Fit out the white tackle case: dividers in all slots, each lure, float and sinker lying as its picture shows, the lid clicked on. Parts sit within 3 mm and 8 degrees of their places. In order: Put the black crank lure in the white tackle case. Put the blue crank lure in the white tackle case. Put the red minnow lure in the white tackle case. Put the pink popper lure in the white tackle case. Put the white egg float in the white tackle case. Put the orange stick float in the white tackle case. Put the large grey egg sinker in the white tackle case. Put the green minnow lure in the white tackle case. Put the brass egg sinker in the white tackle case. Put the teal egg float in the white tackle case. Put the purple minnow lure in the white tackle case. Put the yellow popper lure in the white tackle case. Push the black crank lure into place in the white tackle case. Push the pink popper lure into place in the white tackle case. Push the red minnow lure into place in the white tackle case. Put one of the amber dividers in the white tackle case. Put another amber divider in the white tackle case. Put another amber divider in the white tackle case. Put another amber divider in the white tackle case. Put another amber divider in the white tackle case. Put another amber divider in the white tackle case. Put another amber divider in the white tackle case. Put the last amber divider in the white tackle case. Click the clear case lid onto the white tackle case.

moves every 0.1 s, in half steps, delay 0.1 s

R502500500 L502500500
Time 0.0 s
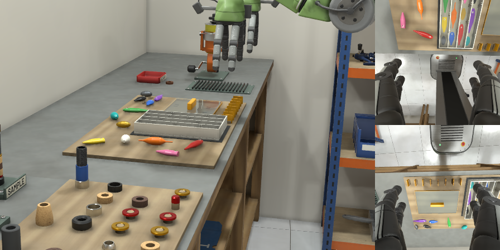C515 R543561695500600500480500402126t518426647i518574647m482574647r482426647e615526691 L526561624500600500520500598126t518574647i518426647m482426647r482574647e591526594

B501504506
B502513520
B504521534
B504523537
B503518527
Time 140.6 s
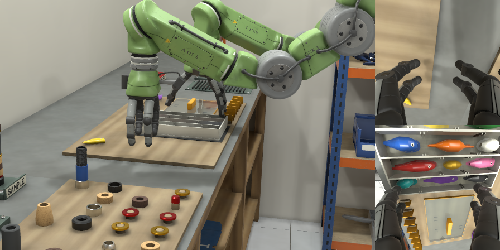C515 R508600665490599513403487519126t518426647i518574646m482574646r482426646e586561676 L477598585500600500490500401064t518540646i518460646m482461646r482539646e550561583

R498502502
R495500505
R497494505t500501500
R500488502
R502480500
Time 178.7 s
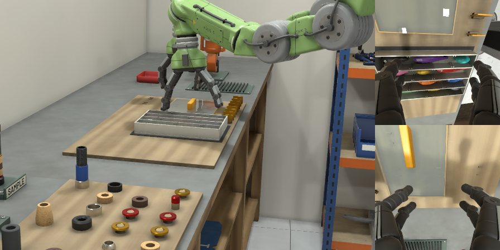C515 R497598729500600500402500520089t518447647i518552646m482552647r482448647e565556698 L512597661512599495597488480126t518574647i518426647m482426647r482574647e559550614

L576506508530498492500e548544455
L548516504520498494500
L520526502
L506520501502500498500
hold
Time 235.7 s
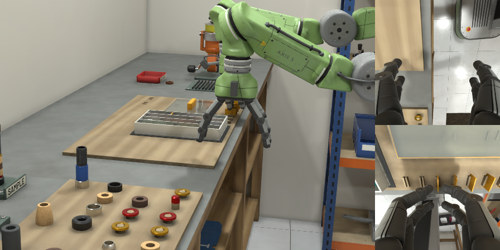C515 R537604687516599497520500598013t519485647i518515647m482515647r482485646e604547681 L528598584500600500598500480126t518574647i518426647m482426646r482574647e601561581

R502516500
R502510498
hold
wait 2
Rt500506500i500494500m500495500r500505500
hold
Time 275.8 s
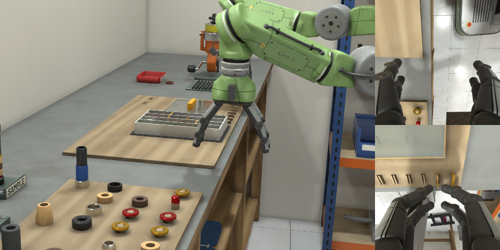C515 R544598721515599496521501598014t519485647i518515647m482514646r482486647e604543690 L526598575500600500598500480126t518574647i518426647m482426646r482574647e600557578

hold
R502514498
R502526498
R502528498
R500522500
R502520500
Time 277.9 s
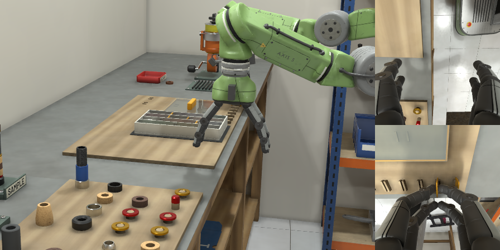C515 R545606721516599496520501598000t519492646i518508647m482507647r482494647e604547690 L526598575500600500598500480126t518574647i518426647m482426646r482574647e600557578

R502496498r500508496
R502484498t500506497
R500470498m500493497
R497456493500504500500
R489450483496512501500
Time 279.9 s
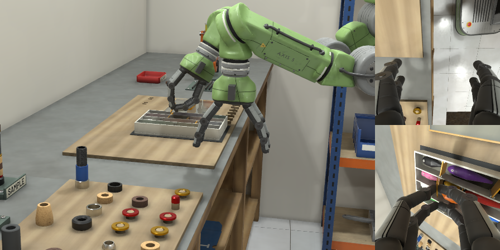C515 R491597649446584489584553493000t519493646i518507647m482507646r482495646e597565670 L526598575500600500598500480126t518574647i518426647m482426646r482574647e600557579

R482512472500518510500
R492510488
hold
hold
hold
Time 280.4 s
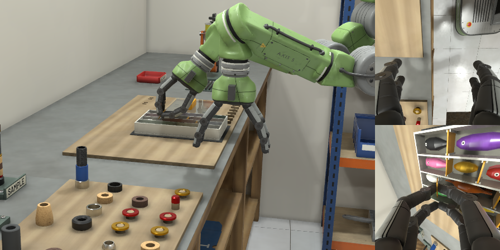C515 R487598643441580496580558483000t519493646i518507647m482507646r482495646e596565667 L526598575500600500598500480126t518574647i518426647m482426646r482574647e600557579

R504502501502498502500t500509496i500487494m500488495r500512495
R504508501503498505500t500511495i500483492m500485493r500515493
R504508501503498505500r500515492
R502506500r500515492
R502504500
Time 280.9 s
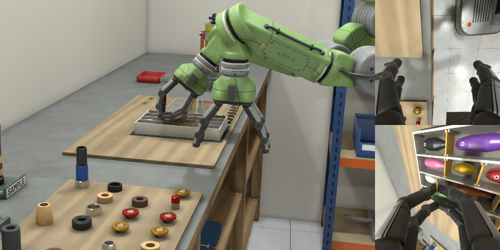C515 R487600643439579496578560486000t519494646i518506646m482507646r482496646e598566668 L526598575500600500598500480126t518574647i518426647m482426646r482574647e600557578

R504502501498500498500
R500498502497500485500
R493494503494500472500
R491494502491500465500
R491494504491500463500
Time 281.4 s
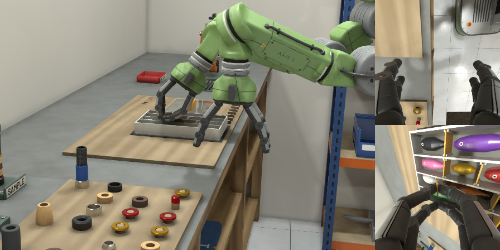C515 R486600643450586494586548484000t519494646i518506647m482507646r482496646e589561667 L526598575500600500598500480126t518574647i518426647m482426646r482574647e600557579

R489496504491500463500
R489496504491500463500
R491498504491500463500
R491500504493500466500
R493500503493500474500
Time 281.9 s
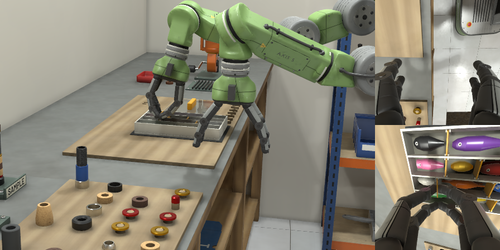C515 R484600644482598487597515481000t519494646i518506647m482507646r482496646e569545666 L526598575500600500598500480126t518574647i518426647m482426646r482574647e600557579

R495498503496500483500
R500498502498500491500
hold
R504498501500500500500
hold
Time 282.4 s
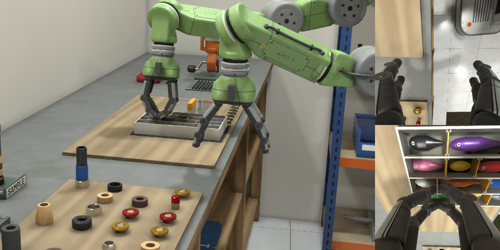C515 R483600644494599485598503481000t519494646i518506647m482507646r482496646e563539666 L526598575500600500598500480126t518574647i518426647m482426646r482574647e600557579

R502500500t500510495i500485493m500487493r500513493
R502504500t500508496i500488495m500489495r500511495
R502506500t500506497i500490496m500491496r500509496
R502504500i500491496m500493497r500507497
Rt500505498i500492497m500494497r500506497
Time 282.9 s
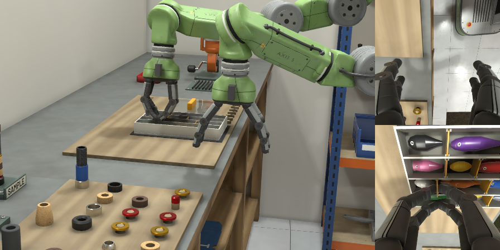C515 R483602644494599485598503481000t519493646i518507647m482507646r482495646e563540666 L526598575500600500598500480126t518574647i518426647m482426646r482574647e600557578

Ri500493497m500494498
Rt500504498m500495498r500505498
Rt500503498i500495498m500496498r500504498
Rt500501499i500498499m500498499r500501499
Rt500499500i500501500m500501500r500499500
Ri500501500r500499500
Rt500498500i500502500m500502500r500498500
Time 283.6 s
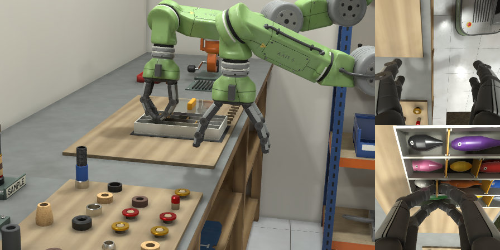C515 R483602644494599485598503481000t519492646i518508647m482508646r482494646e563540666 L526598575500600500598500480126t518574647i518426647m482426646r482574647e600557578

Rt500498500i500503500m500502500r500498500
Rt500495500i500507500m500506500r500493500
Ri500506500m500505500
Rt500497500r500495500
hold
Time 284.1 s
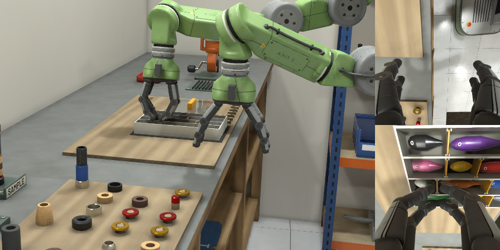C515 R483602644494599485598503481012t519486646i518514647m482513646r482487646e563540666 L526598575500600500598500480126t518574647i518426647m482426646r482574647e600557578

R503496503t500499500
R507486506500498500500
R512474513500494500500r500499500
R529478537500482500500
R546490561500470500500
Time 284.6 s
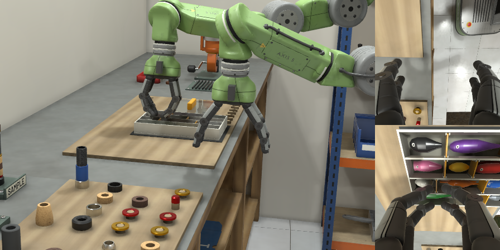C515 R485598646494599485599503485014t519485646i518515647m482514646r482486646e566541668 L526598574500600500598500480126t518574647i518426647m482426646r482574647e600557578

R562498581500458498500
R572500595500452498500i500499499
R577500600498448498500
R579500601500446498500
R579500601500446498500
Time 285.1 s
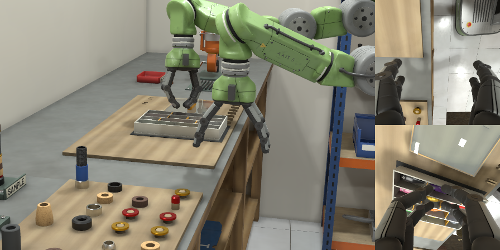C515 R504597672502599484595503532013t519485646i518514646m482514646r482485646e580546680 L526598575500600500598500480126t518574647i518426647m482426646r482574647e600557578

R579500601501448496500e546484534 Le498502500
R578502603503448497500
R578502603503446497500
R579502601503446497500
R579500601502446498500
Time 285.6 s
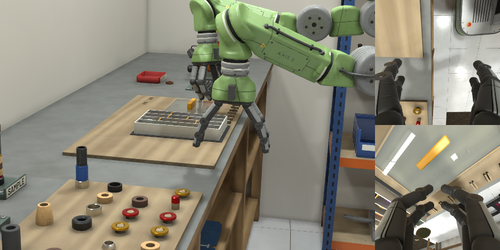C515 R522598697509599487572502569013t519485646i518514646m482514646r482485646e593542688 L526598575500600500598500480126t518574647i518426647m482426646r482574647e600557578

R579500601500446498500
R578500596502448498500e533492519
R569500586502454498500e527502516
R558500574503460497500e522504513
R543500556502470498500
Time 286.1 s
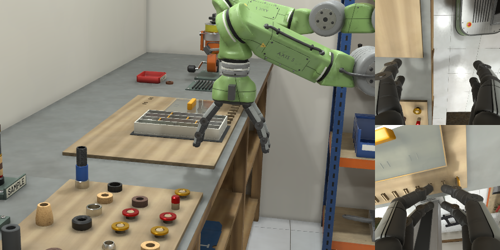C515 R541598723514599494534501594013t519485646i518514646m482514646r482485646e602541693 L526598575500600500598500480126t518574647i518426647m482426646r482574647e600557578

R531500537502480498500
R517500518500490498500
R507500506
hold
hold
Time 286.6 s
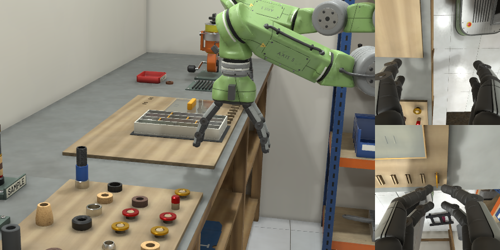C515 R547598730515599496522501598013t519485646i518514646m482514646r482485646e603540694 L526598575500600500598500480126t518574647i518426647m482426646r482574647e600557578

R502512498502498500500
R502526498
R500528498500498500500
R500522500
R502518498
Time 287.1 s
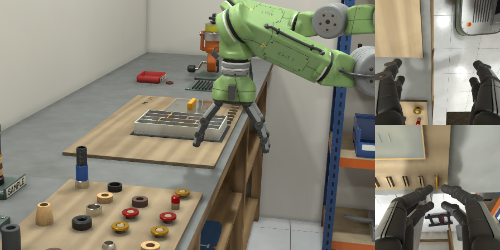C515 R546604730516599497520500598013t519485646i518514646m482514646r482485646e603543693 L526598575500600500598500480126t518574647i518426647m482426646r482574647e600557578

R502516498
R502510498
hold
hold
hold
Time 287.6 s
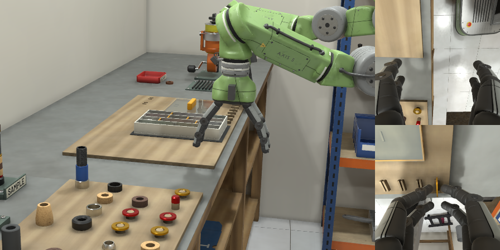C515 R547606730516599497520500598013t519485646i518514646m482514646r482485646e604544693 L526598575500600500598500480126t518574647i518426647m482426646r482574647e600557578

Rt500505500i500496500m500496500r500504500
hold
Rt500505500i500496500m500496500r500504500
Rt500505500i500496500m500496500r500504500
Rt500505500i500496500m500496500r500504500
Rt500504500i500496500m500496500r500504500
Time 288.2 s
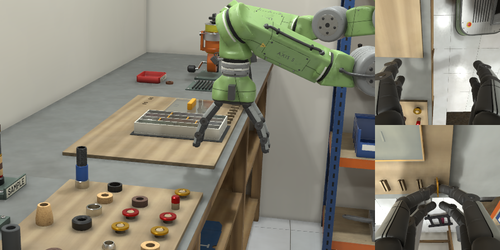C515 R547606730516599497520500598000t519493647i518509646m482509646r482491646e604544693 L526598575500600500598500480126t518574647i518426647m482426646r482574647e600557578

R502490500t500499500i500501500m500496500r500504500
R502478500t500502499i500497499m500498499r500502499
R499462496500502500500t500506497i500492496m500494497r500506497
R496450489498504500500t500507497i500491496m500493496r500507496
R485456466493516503500
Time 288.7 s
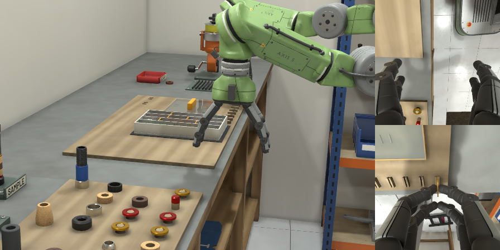C515 R546597728515599495523501597000t519494646i518508646m482506646r482494646e603541693 L526598575500600500598500480126t518574647i518426647m482426646r482574647e600557578

R466478431489532506500
R451494404484544507500
R445500394482550508500
R442500389481552510500
R444500388483554515500
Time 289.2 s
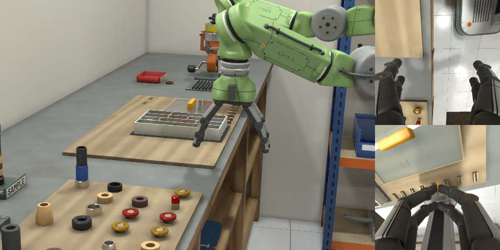C515 R533596704504598479557515581000t519494646i518508646m482506645r482494645e602546689 L526598575500600500598500480126t518574647i518426647m482426646r482574647e600557578

R444500388484554517500
R447500386484552517500
R443500385486552517500
R438500387488554520500
R440500387489554522500
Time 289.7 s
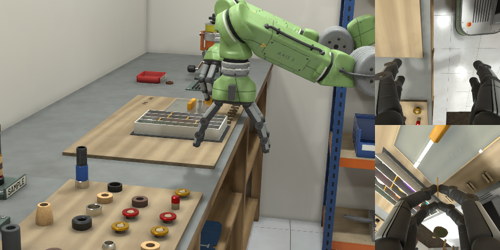C515 R515596670473592472586536537000t519494646i518508646m482506645r482494645e605560681 L526598575500600500598500480126t518574647i518426647m482426646r482574647e600557579

R445500384491554523500
R449500383495554523500
R447500384497552524500e496526460 Le498498500
R449500395497548522500
R454498408498542520500
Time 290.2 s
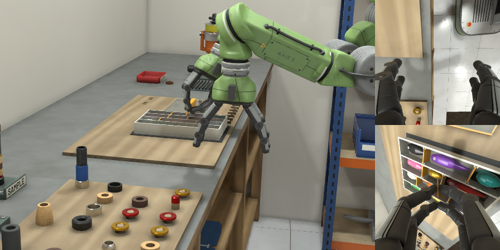C515 R501597640447584489585553494000t519494646i518508646m482506645r482494645e605566671 L526598575500600500598500480126t518574647i518426647m482426646r482574647e600557579

R464500429501532516500
R479510457500520510500
R490512479501510506500
hold
hold
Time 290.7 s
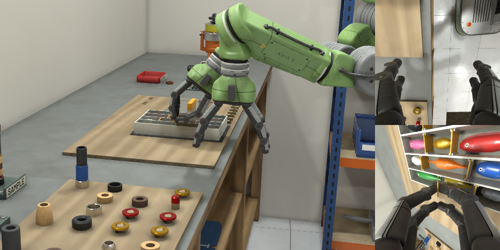C515 R496599632441580497580558483000t519494646i518508646m482506645r482494645e602566665 L526598575500600500598500480126t518574647i518426647m482426646r482574647e600557578

R502498500
hold
R502500500t500509496i500487494m500489495r500511495
R502504500500498500500t500511494i500484492m500486493r500514493
R502506500
R502506502500498500500t500511495
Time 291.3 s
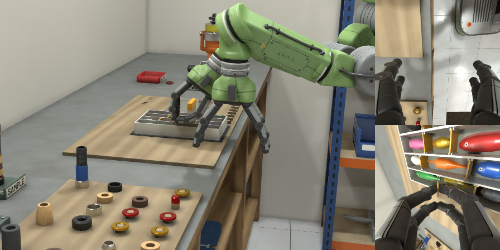C515 R496599632441580496580558484000t519495646i518508646m482505645r482494645e602567665 L526598574500600500598500480126t518574647i518426647m482426646r482574647e600557579

R502506502
R502504500
R502500500498500491500
R498496502494500478500
R491494502493500468500
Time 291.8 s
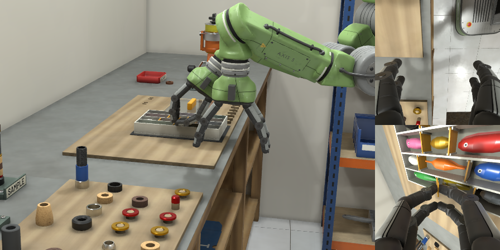C515 R496600632445583495583554484000t519495646i518508646m482505645r482494645e598565664 L526598575500600500598500480126t518574647i518426647m482426646r482574647e600557579

R489494502491500463500
R491494504491500463500
R491496504491500463500
R489498504491500463500
R489500504491500463500
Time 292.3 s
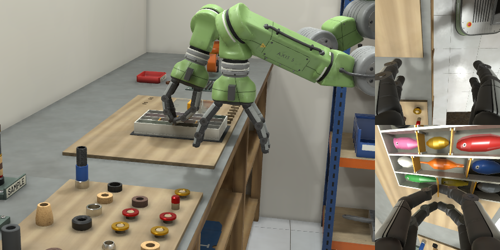C515 R494600632475596489596522481000t519495646i518508646m482505645r482494645e580552662 L526598575500600500598500480126t518574647i518426647m482426646r482574647e600557579

R491500502492500470500
R495500503494500478500
R500500502497500487500
hold
R502498502500500500500
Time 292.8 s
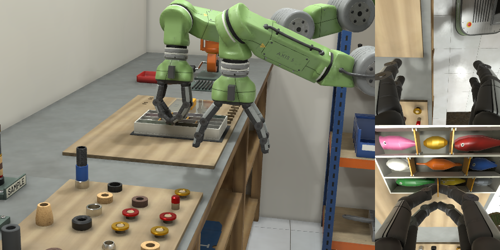C515 R492600632497599484598500481000t519495646i518508646m482505645r482494645e569543662 L526598575500600500598500480126t518574647i518426647m482426646r482574647e600557579

hold
R502498500
R502502500t500508496i500487494m500489495r500511495e500488500
R502508500t500507497i500489496m500492496r500509496e500490500
R502510500t500506497i500491496m500493497r500507497e500498500
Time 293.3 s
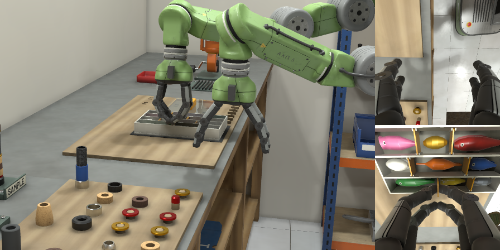C515 R492601632497599484598500481000t519495646i518508646m482505645r482494645e569542662 L526598574500600500598500480126t518574647i518426647m482426646r482574647e600556579

R504512501t500505498i500492497m500494498r500506498e498506502
R502508500i500493497m500495498r500505498e498504500
Rt500504498r500504498
R502500500m500496498
Ri500494498
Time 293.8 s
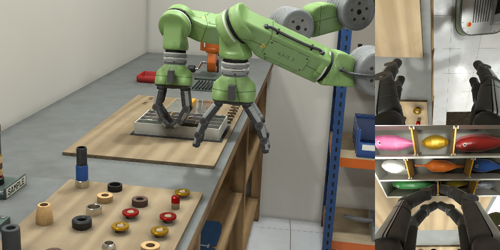C515 R492603632497599484598500481000t519494647i518508646m482506646r482493646e569543662 L526598575500600500598500480126t518574647i518426647m482426646r482574647e600556579

Rr500504499
Rt500502499i500497499m500498499r500502499
Rt500500501i500499500m500499500r500501500
Rt500499500i500501500m500501500r500499500
Rt500499500i500502500m500502500r500498500
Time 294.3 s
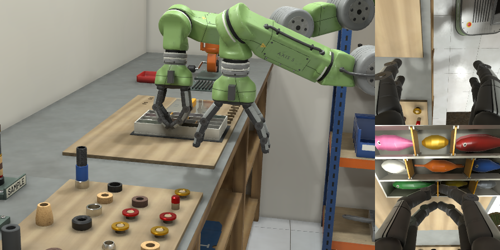C515 R492603632497599484598500481000t519493647i518509647m482507646r482493646e569543662 L526598575500600500598500480126t518574647i518426647m482426646r482574647e600556579

Rt500498499i500502499r500497499
Rt500497500i500503500m500503500r500497500
Rt500494500i500505500m500506500r500495500
Ri500504500r500496501
Rt500496500m500504501r500497501
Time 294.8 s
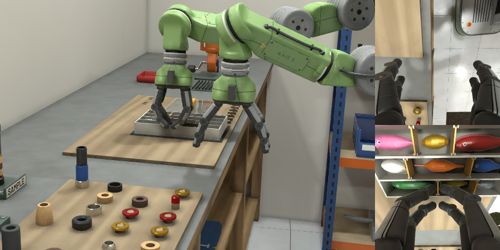C515 R492603632497599484598500481009t519488647i518513646m482511646r482488646e569543662 L526598574500600500598500480126t518574647i518426647m482426646r482574647e600556579

Rr500498501
R503490503
R503474503
R503454503
R505432505502500498500
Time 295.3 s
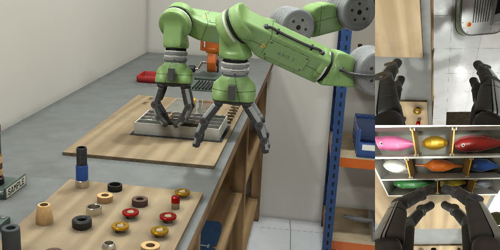C515 R492600632497599484598500481014t519485647i518515646m482514647r482486647e569542662 L526598575500600500598500480126t518574647i518426647m482426646r482574647e600556579

R509414516507500497500
R516398528513500497500
R521398535517500496500
R520408533515502495500
R515426526513502497500
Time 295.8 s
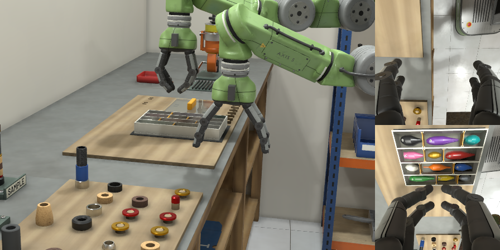C515 R495576639498600494598500481014t519485647i518515646m482514647r482486647e569530662 L526598575500600500598500480126t518574647i518426647m482426646r482574647e600556579

R512446521511500498500
R509468514507500497500
hold
hold
R502498500
